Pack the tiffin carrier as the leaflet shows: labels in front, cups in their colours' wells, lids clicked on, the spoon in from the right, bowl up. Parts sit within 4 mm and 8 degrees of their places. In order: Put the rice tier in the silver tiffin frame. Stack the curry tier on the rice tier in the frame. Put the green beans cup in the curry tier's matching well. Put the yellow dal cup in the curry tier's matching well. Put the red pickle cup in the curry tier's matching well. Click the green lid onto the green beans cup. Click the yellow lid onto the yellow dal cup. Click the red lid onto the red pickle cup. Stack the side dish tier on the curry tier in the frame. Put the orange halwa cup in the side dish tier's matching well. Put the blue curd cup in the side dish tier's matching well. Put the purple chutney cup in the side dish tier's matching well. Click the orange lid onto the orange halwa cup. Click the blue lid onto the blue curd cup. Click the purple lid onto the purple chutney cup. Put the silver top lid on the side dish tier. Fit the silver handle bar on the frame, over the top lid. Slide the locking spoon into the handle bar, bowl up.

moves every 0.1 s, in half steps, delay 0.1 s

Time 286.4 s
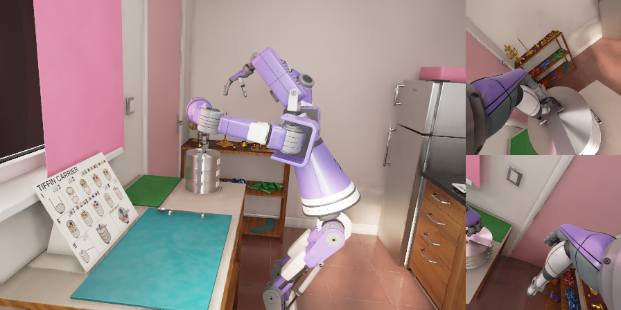C514 R509536742500600500405500531096t515488623i521606624m504606625r487607622e600517731 L473593684501600506484506402000t516462624i521446625m504450624r488446621e484551586

Lt500512500i500487500m500486501r500490500
Lt499508500m500489501r500490501
Li500496500
hold
Lr500499500
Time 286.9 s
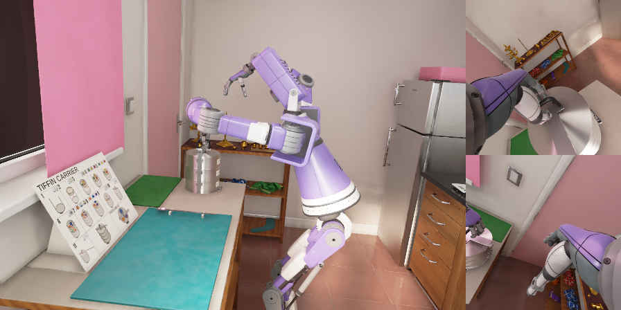C514 R509536742500600500405500531096t515488623i521606624m504606625r487607622e600517731 L473593684501600506484506402028t515475624i521432625m504432625r488432622e484551586

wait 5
L500498500
L500480500e503486499
L500462500e505472504
L500454500
L500456500
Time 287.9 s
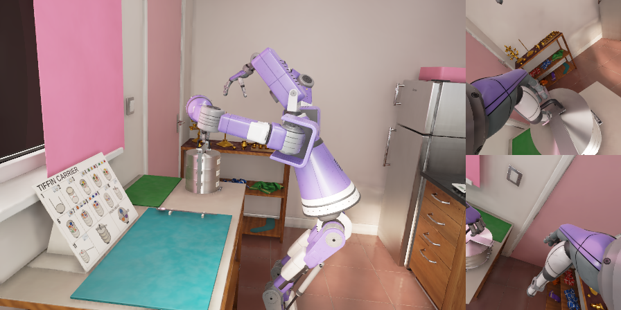C514 R509536742500600500405500531096t515488623i521606624m504606625r487607622e600517731 L473589684501600506484506402029t515475624i521431625m504432625r488431622e485548586

L500478500
hold
L500500500
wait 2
Lt500504501i499495501m500504498r500501499
Lt500515502i498482502m501516486r500512493
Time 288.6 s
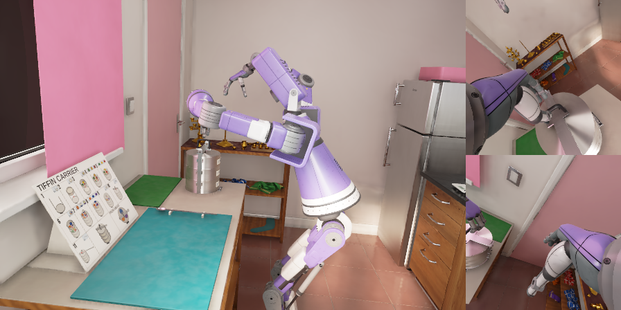C514 R509536742500600500405500531096t515488623i521606624m504606625r487607622e600517731 L473583684501600506484506402029t515475624i521431625m504432625r488431622e485545587

Lt500527501i496471500m502523469r501524477
Lt500530498i495471497m502518459r502526458
Lt500522496i496481496m501508467r501515454
Lm501502485r500505473
Lm500500493r501499489
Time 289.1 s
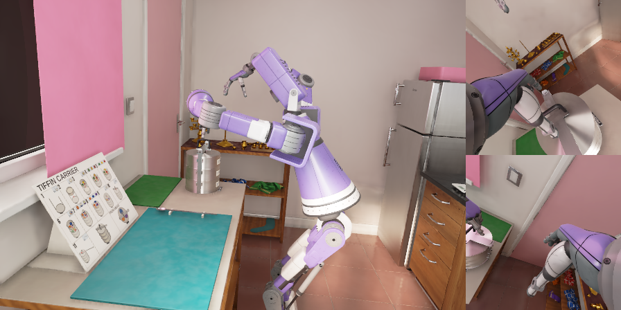C514 R509536742500600500405500531096t515488623i521606624m504606625r487607622e600517731 L473583684501600506484506402068t515509624i515396624m506456579r489461573e485545587

Lr501499496
hold
L496496492500498500500t501488502i500511502m500500499
L491490476500496500500t501484501i500517500
L483488452500492500500t500483495i500516496
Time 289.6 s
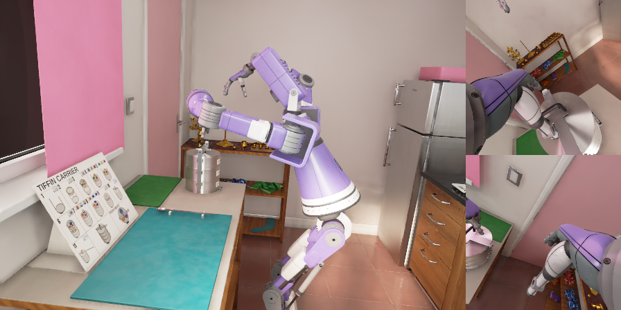C514 R509536742500600500405500531096t515488623i521606624m504606625r487607622e600517731 L473583683501600506485506401062t515506624i515401625m506456575r490460566e485545586

L474496428502490501500t500487488i500512488
L467504412502488501500t501488484i501512484e500500415
L467514408501486498500t501490488i501510488
L467520406501486498500t501488493i501510494
L469530407498488499500t501490498i501509499
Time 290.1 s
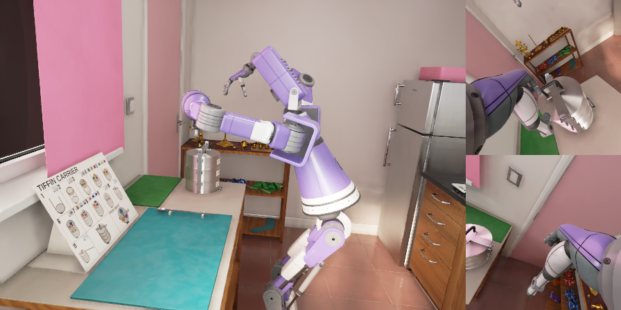C514 R509535741500600500405500531096t515488623i521606624m504606625r487607622e601517731 L465583661500600508496508400028t516483608i516424608m506456575r490460566e485545567

L470534409500490500500t501489499i501507500e514522422
L473546412500494500500t500500499i500501499m500500499e519524426
L478556418500496500500t499506500i500501500m501500500e518534436
L481560428t500502500i500504500m501500500e519534445
L485582427499500497500t500498500m500500501e520542448
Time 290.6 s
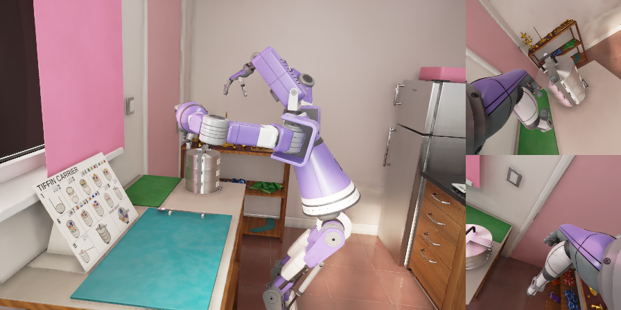C514 R509536741500600500405500531096t515488623i521606624m504606625r487607622e601517731 L458596638499600508503508400019t516478606i517431607m507457574r490460566e490552546

L483574433501502498500t501496500m499500500e523534453
L485580433501504498500t501495500i500501500
L485578433500504500500
L485574433500504500500t500499499i500502499
L484572431t500501500i500501500
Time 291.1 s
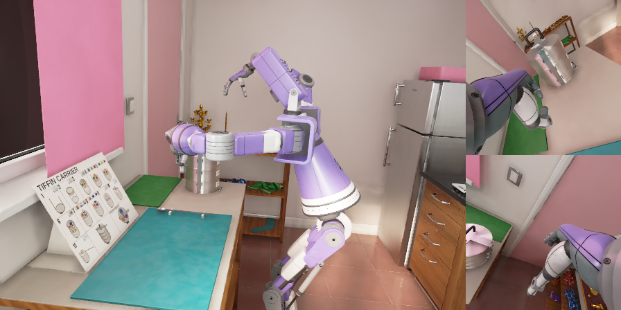C514 R509536742500600500405500531096t515488623i521606624m504606625r487607622e600517731 L454617619500600509500509400011t518472606i518435608m506457574r490460566e495564534

L483570428500502500500t500501500i500501500
L481572426t500497499i500503499m500500498r500500498
L483572428500502500500t499500500i500500501m501500500r499500500e517522483
L483572433502502501500t500499500i500499500m500500501r500500501e510520491
L486566449r500500501
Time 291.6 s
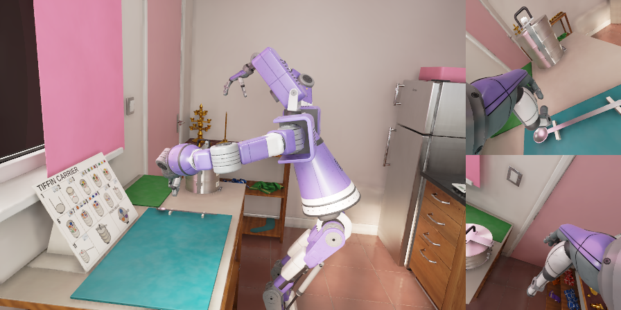C514 R509536742500600500405500531096t515488623i521606624m504606625r487607622e600517731 L449636599500600510498510400010t517471606i518437608m506457573r490460565e501572527

L494554475i500499500
L498538493
L500518500
hold
hold
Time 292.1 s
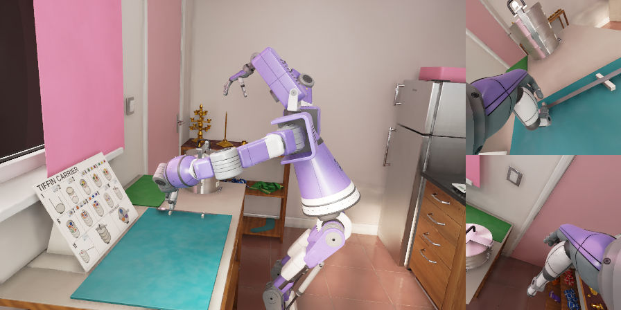C514 R509536742500600500405500531096t515488623i521606624m504606625r487607622e600517731 L448647594500599510498510401010t517471606i518435608m506457574r490460566e502577527

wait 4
L500502500
L500506500
L500510500
L501512498
L503512499
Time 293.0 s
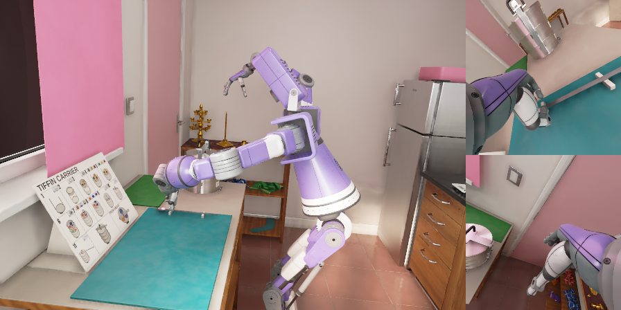C514 R509536742500600500405500531096t515488623i521606624m504606625r487607622e600517731 L448648594500600510498510401010t517471606i518435608m506457574r490460566e501577528

L500510500
L499510502
L500512500
L501512498
L500512500498500499500
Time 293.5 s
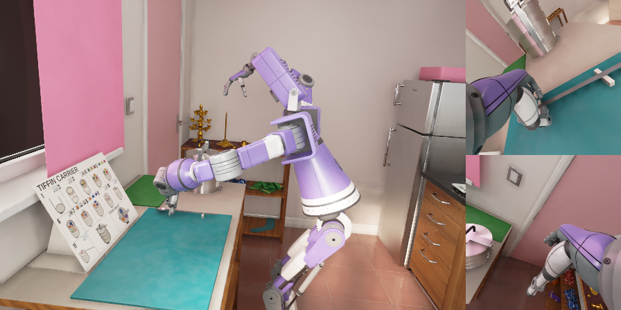C514 R509536742500600500405500531096t515488623i521606624m504606625r487607622e600517731 L448651594500599510498510401010t517471606i518435608m506457574r490460566e501579528

L500510500
L500510500
L500510500
L500512500
L500510500
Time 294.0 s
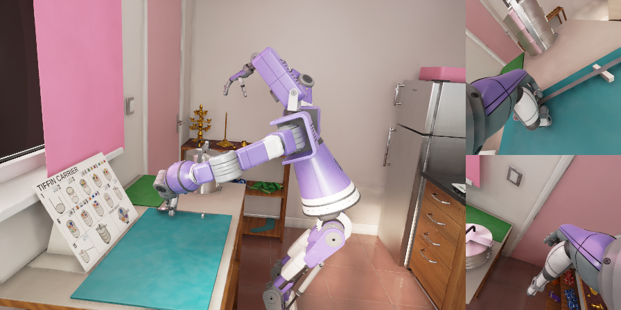C514 R509536742500600500405500531096t515488623i521606624m504606625r487607622e600517731 L448654594501600509498509400010t517471606i518435608m506457574r490460566e501580529

L500500500t500500501
hold
hold
hold
hold
Lt500501501
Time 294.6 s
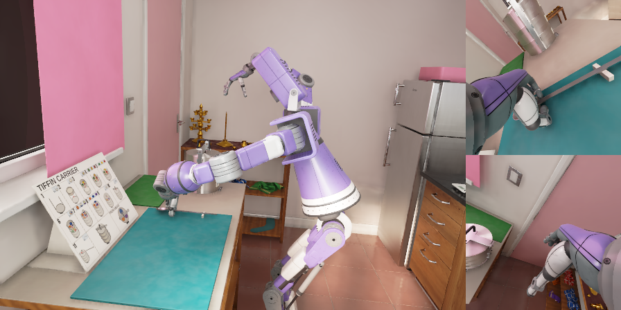C514 R509536742500600500405500531096t515488623i521606624m504606625r487607622e600517731 L448654594500600509498509400009t518470606i518435608m506457574r490460566e501580529

L500498500
L500494500
L500492500
hold
Lt500499500
hold
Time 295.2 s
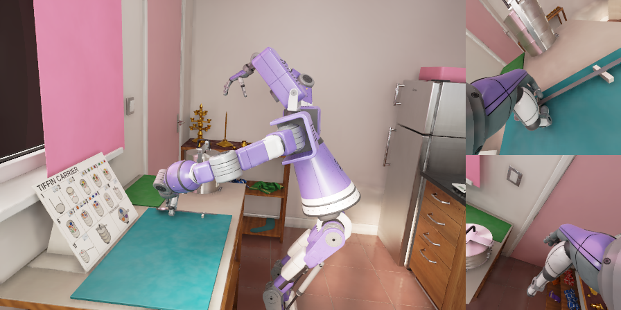C514 R509536742500600500405500531096t515488623i521606624m504606625r487607622e600517731 L448653594500600509498509400010t518471607i518435608m506457574r490460566e501580529

hold
Lt500496500i500504500
Lt500495500i501505500
Li501505500
Li501505500
Li500505500
Lt500499500i500505500
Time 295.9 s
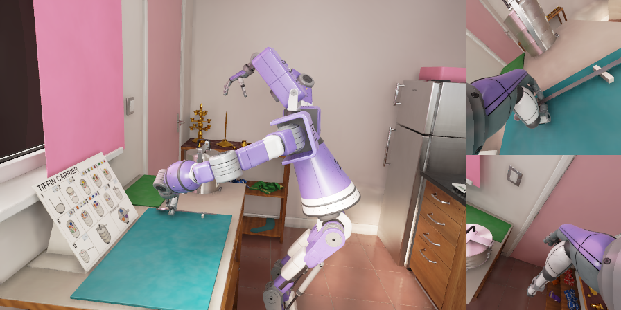C514 R509536742500600500405500531096t515488623i521606624m504606625r487607622e600517731 L448653594500600509498509400002t518466607i519441608m506457574r490460566e501580529

Lt500498500i500503500
Lt500497497i501504497m500500499
Lt501491494i502509494m500500497r500500497
Lt502486491i503514490
Lt502486492i503514491m500500497r500500497
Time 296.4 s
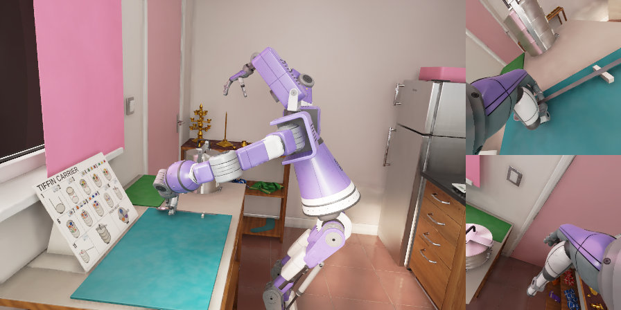C514 R509536742500600500405500531096t515488623i521606624m504606625r487607622e600517731 L448653594500600509498509400000t518464605i519445607m506457572r490460564e501580529

Lt502485492i503515491m500500497r500500497
Lm500500497
Lm500500497r500500497
Lm500500497r500500497
L500496500
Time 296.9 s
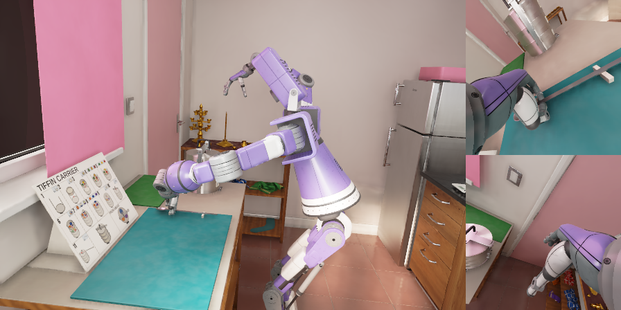C514 R509536742500600500405500531096t515488623i521606624m504606625r487607622e600517731 L448653594500600509498509400000t518464605i519446607m506457568r490460560e501580529

L500484500m500500497r500499497
L500472500
L500464500
L500466500m500499498r500499499
L500482500
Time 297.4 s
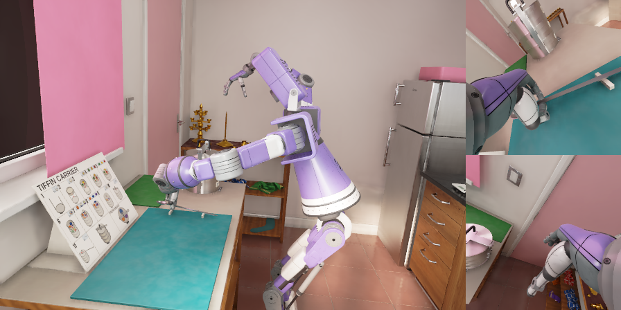C514 R509535742500600500405500531096t515488623i521606624m504606625r487607622e600517731 L448647594500600509498509400000t517463605i519446607m506457564r490459556e502578527

L500494500
hold
hold
hold
L500478500500502500500
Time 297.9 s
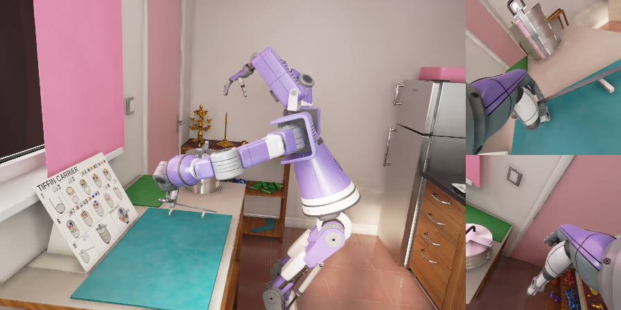C514 R509536742500600500405500531096t515488623i521606624m504606625r487607622e600517731 L448645594500600509498509400000t517463605i519446607m506456563r490458556e502577527

L499454502500506500500
L502430507500514500500
L504414514501522498500e488468509
L507408517499528497500e481464517
L508406520499532497500e477468524
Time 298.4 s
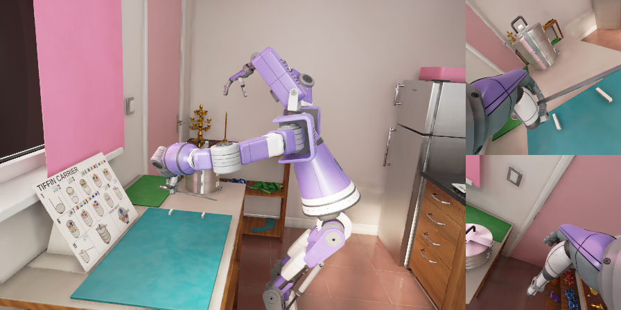C514 R509535741500600500405500531096t515488623i521606624m504606625r487607622e600517731 L449629596502600509486510402000t517463605i519446607m506456563r490458556e501572527

L507406517499534497500e475470529
L504406514499532497500e475470534
L502402513499530497500e473466539
L501400515499528497500e475462542
L500402517499526497500e475460546
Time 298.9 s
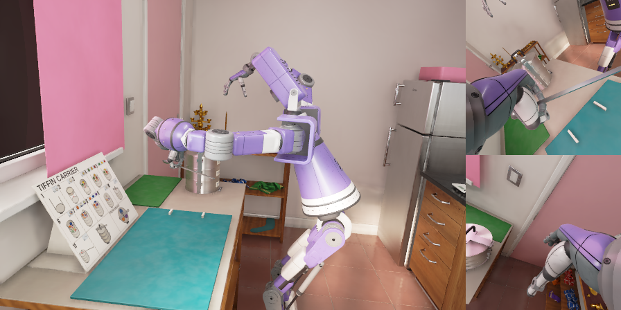C514 R509535741500600500405500531096t515488623i521606624m504606625r487607622e600517731 L450603600506600507458509410000t517463605i519446607m506456563r490458556e495563535

L500398519500524500500e477458549
L500404519500524500500e480454552
L500412519498524499500
L499436515498520499500
L500462511498516499500
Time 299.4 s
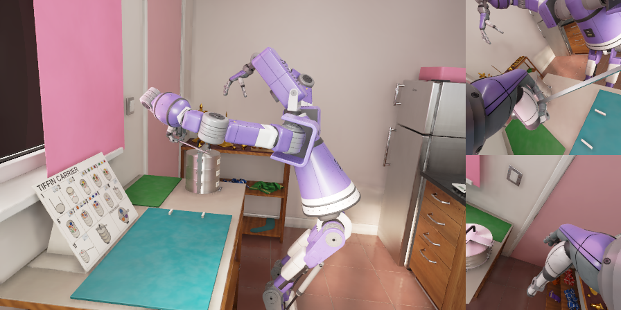C514 R509536742500600500405500531096t515488623i521606624m504606625r487607622e600517731 L450577605508600506438509422000t517463605i519446607m506456563r490458556e489551548

L501484504
L499494502500502500500
hold
hold
hold
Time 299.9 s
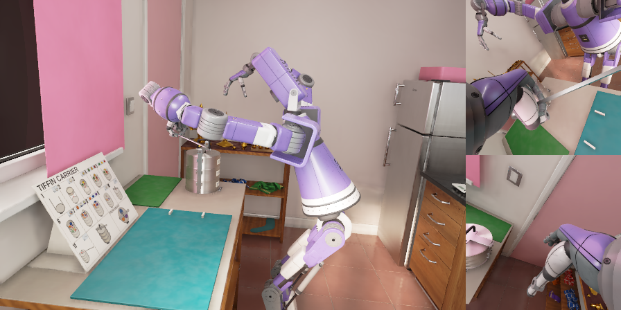C514 R509535741500600500405500531096t515488623i521606624m504606625r487607622e600517731 L450574606508600505434509425000t517463605i519446607m506456563r490458556e487549553

B501496495
B504490486
B507482476
B509476467
B510471460
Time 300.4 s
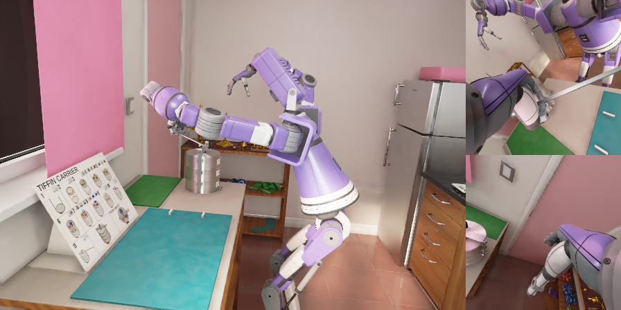C514 R515535751500600500407500536096t515488623i521606624m504606625r487607622e605517735 L450574618508600505430509429000t517463605i519446607m506456563r490458556e485549562

B511468457
B511467455
B511467455
B511469457
B509473463
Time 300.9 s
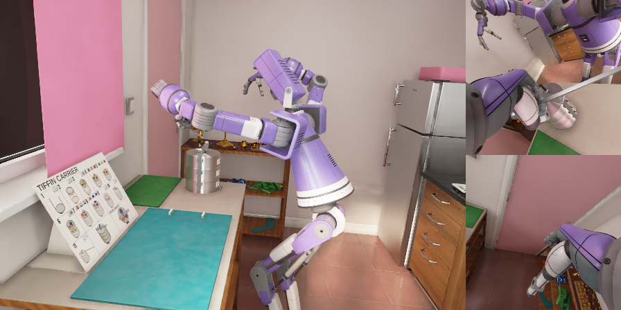C514 R539536781500600500414500551096t515488623i521606624m504606625r487607622e624517749 L452574661509600503419509441000t517463605i519446607m506456563r490458556e478549598

B507478470
B505485480
B503492488
B503497493
B506494488
